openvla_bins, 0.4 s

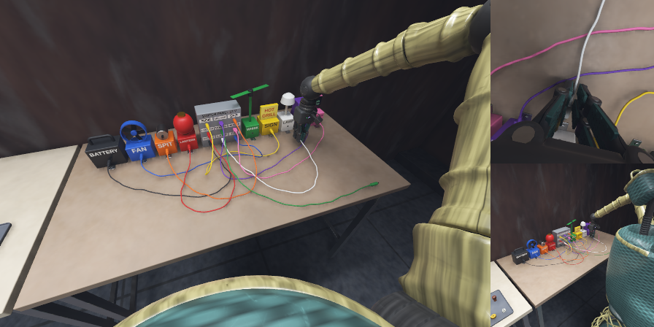R 253 -129 915, -1 70 72, -95 22 -22, 11. Base. Head -13 44. Camera 590, 0 -71 -70

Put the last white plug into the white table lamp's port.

122 120 136 128 128 128 0 128 128 128 128 128
